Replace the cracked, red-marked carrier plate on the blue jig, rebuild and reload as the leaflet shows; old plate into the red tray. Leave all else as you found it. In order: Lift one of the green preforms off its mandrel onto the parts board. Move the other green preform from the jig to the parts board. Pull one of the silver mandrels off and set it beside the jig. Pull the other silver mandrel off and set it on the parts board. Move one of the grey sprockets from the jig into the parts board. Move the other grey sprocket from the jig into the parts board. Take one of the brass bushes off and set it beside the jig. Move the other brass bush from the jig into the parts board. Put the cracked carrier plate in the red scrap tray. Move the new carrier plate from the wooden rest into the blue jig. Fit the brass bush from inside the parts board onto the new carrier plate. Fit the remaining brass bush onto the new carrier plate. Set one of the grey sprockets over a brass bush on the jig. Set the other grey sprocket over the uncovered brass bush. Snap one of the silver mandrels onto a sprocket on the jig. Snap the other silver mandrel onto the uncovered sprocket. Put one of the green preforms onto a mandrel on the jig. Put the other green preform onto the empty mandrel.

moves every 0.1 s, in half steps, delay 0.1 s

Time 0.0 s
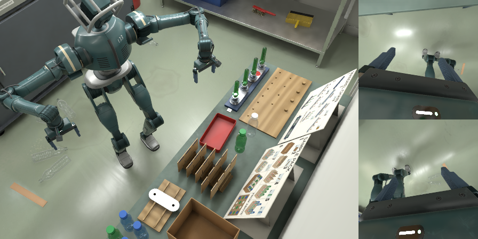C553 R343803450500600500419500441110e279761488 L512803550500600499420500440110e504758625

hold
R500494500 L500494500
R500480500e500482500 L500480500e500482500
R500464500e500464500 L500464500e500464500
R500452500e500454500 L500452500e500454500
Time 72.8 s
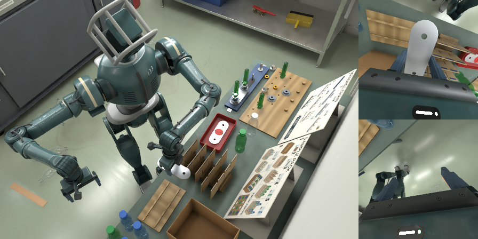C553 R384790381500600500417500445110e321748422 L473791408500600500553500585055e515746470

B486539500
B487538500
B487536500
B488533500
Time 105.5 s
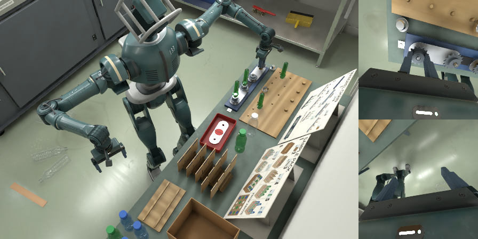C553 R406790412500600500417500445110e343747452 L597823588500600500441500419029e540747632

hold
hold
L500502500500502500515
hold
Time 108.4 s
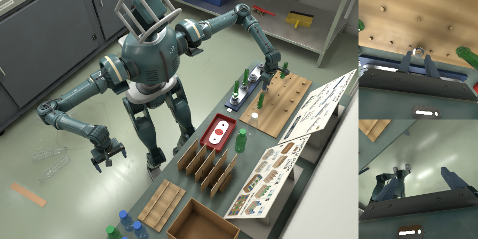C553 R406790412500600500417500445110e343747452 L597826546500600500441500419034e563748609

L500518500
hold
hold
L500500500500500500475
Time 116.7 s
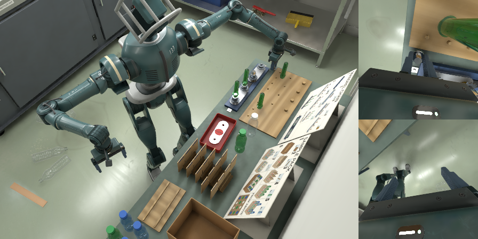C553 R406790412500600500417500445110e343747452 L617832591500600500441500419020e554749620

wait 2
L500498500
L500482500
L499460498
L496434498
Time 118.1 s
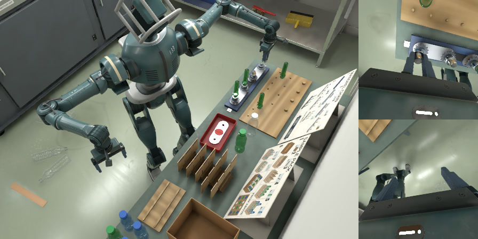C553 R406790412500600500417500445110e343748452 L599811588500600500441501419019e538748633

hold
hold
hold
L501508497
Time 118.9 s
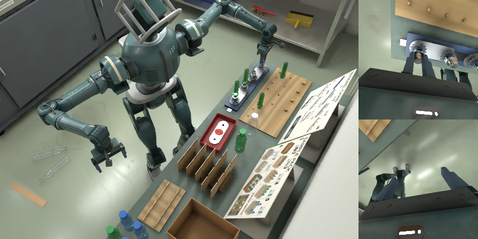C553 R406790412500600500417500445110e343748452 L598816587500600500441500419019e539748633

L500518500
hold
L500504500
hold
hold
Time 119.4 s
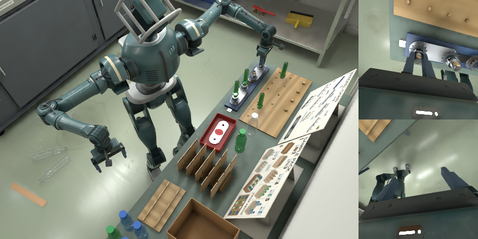C553 R406790412500600500417500445110e343747452 L598818588500600500441500419019e539748633

L500512500
L500520500e500506500
Re500502500 L500528500e503508498
L500534500
L500534500
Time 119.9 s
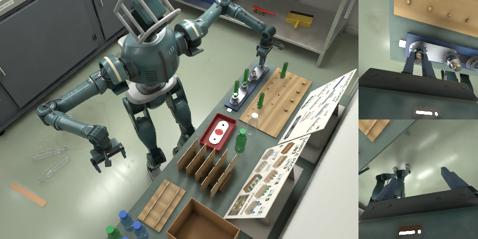C553 R405790412501600500417500445110e343748452 L598818588501600500441500419019e539749632

L500532500
L500524500
L500514500
L500506500
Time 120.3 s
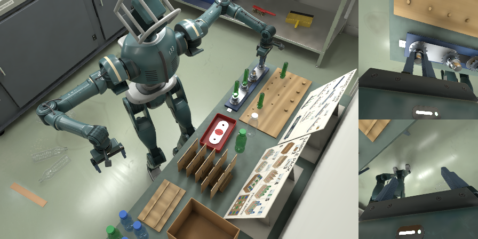C553 R405790412500600500417500445110e343748452 L598818588501600500441500419019e539749632

L500498500
L500496500
hold
hold
L500496500501500502515
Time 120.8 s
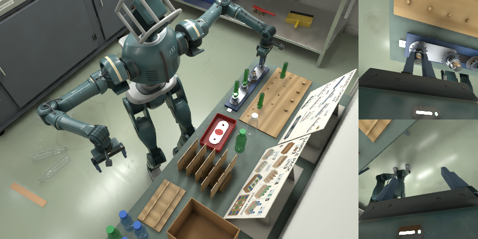C553 R406790412500600500417500445110e343748452 L598818588501600500441500419019e539748633

hold
hold
hold
L499498498
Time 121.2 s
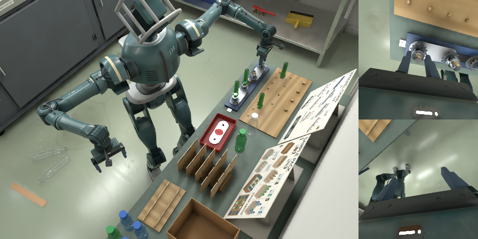C553 R406790412500600500417500445110e343748452 L598818588500600500441500419034e539748633

L499476498
L499454494
L497442476
L493444450500500500506e518504487
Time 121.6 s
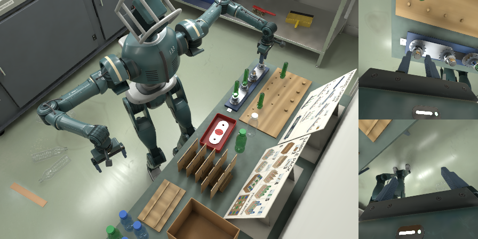C553 R406790412500600500417500445110e343748452 L597810586500600500441500419034e539748633

L488456418e535508476
L482472398
L480486388
L482492387
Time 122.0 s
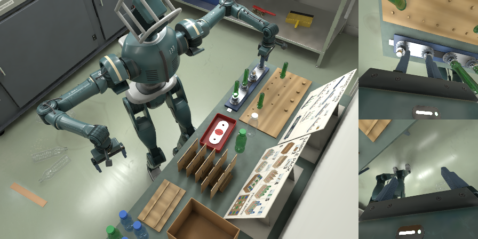C553 R406790412500600500417500445110e343747452 L594803566500600500441500419040e548748626

L482494387
L479496386
L479496386
L479496386
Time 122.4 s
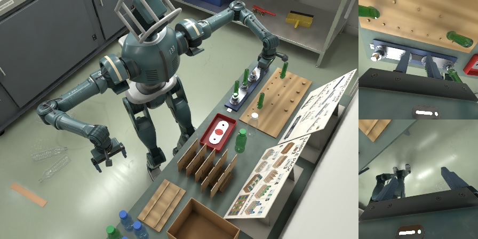C553 R406790412500600500417500445110e343747452 L590802543500600501441500419040e561747612

L482496387
L482496394
L485496415
L489496441
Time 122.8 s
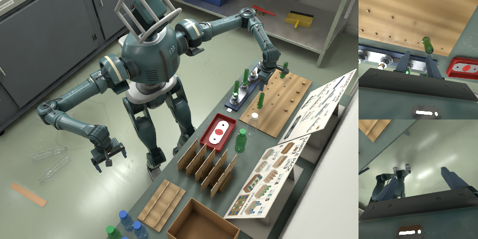C553 R406790412500600500417500445110e343747452 L586801521500600500441500419040e570747595

L495498468
hold
hold
hold
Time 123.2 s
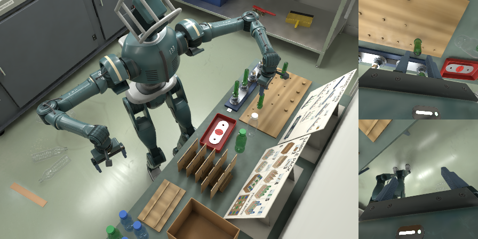C553 R406790412500600500417500445110e343747452 L585800517500600500441500419040e571747591

L501518502
L501538502
L501562502
L501574502
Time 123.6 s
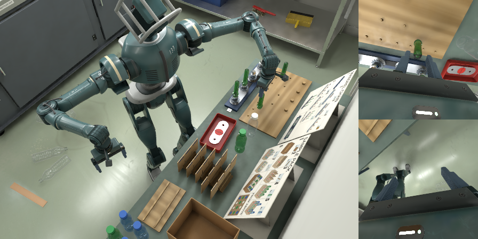C553 R406790412500600500417500445110e343747452 L585806517500600500441500419040e571748591

L501570502
L500556500
L500542500
L500532500
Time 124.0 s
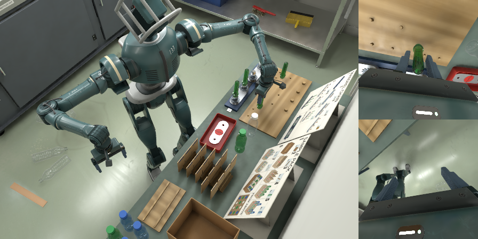C553 R406790412500600500417500445110e343747452 L585820517500600500441500419040e571751590

L500518500
hold
hold
L500500500500500500479
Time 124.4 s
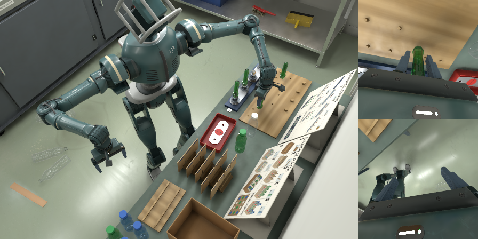C553 R406790412500600500417500445110e343747452 L585822517500600500441500419040e571751590

hold
hold
hold
L500496500
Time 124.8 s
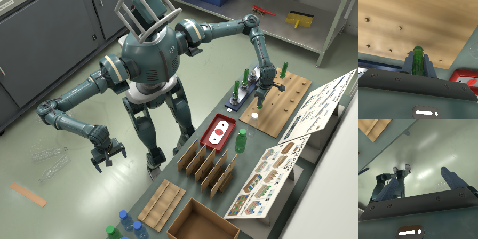C553 R406790412500600500417500445110e343747452 L585822517500600500441500419024e571751590

L500476500e500488504
L499448503500500500495
L498420513
L498406527
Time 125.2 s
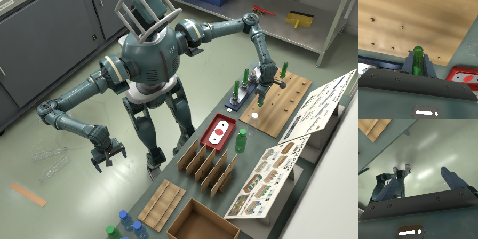C553 R406790412500600500417500445110e343747452 L585813518500600500441500419023e571749592

L499406548
L497416568
L495438588
L493460600
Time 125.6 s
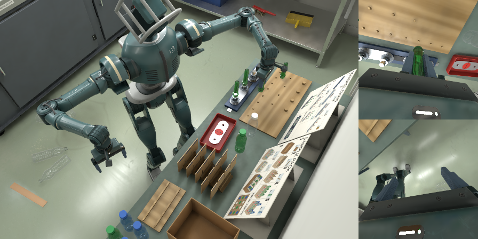C553 R406790412500600500417500445110e343747452 L585796532500600500441500419023e565747604

L491480608
Re502500499 L491496611e433514586
L492508610
L494516602
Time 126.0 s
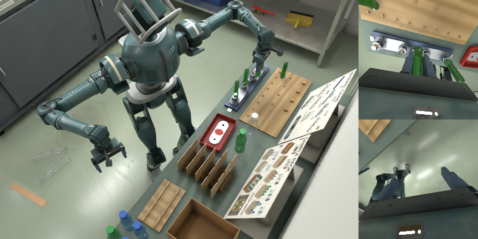C553 R406790412500600500417500445110e343747452 L583794554500600500441500419023e552749622

L494516581
L495512557
L499506529
L501502509
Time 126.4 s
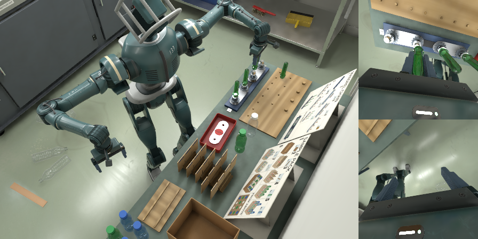C553 R406790412500600500417500445110e343747452 L582796567500600500441500419023e542749631

hold
hold
L500508500
L500518500
L500524500
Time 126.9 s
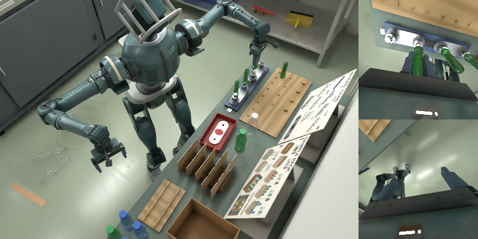C553 R406790412500600500417500445110e343747452 L582798567500600500441500419023e542749631

L500524500
L500526500e498504501
L500526500e498506501
L500528500
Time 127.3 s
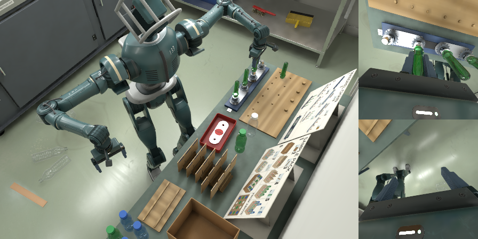C553 R406790412500600500417500445110e343747452 L582803567500600500441500419023e542750631

L498526501
L500516500
L500506500
hold
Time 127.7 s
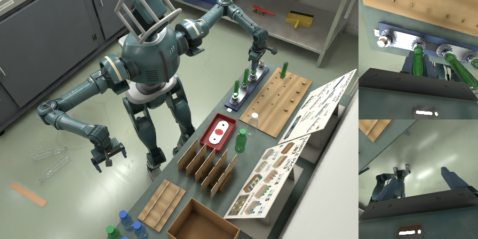C553 R406790412500600500417500445110e343747452 L582807567500600500441500419023e542749631

hold
L500500500500500500516
hold
hold
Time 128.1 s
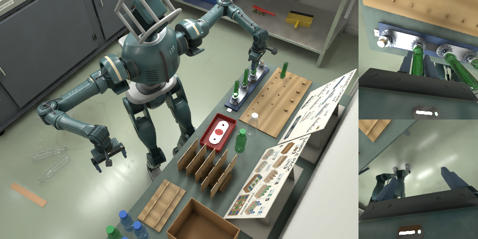C553 R406790412500600500417500445110e343747452 L582807567500600500441500419034e542749631

hold
L500486500
L500462500
L500434500
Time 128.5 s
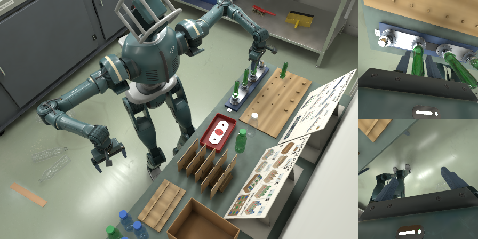C553 R406790412500600500417500445110e343747452 L582804567500600500441500419039e542749631

L500410500e507504496
L502410499e514506489
L502430499e514498492
L517458501e514484492
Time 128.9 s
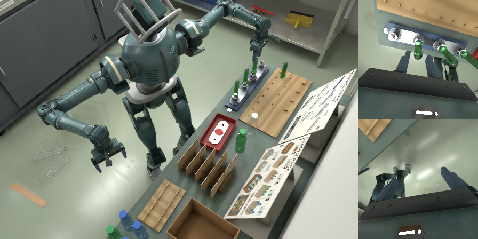C553 R406790412500600500417500445110e343747452 L583788567500600500441500419039e543750630

L543486504
L572506507
L593524511
L606530512
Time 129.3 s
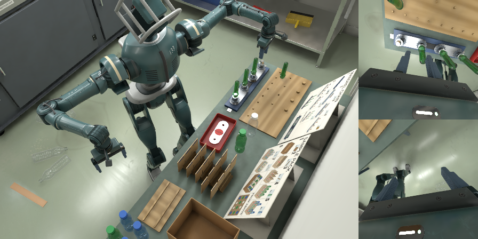C553 R406790412500600500417500445110e343747452 L596787569499600500441500419039e549747625

L612534514
L611538512
L606544512
L589546511
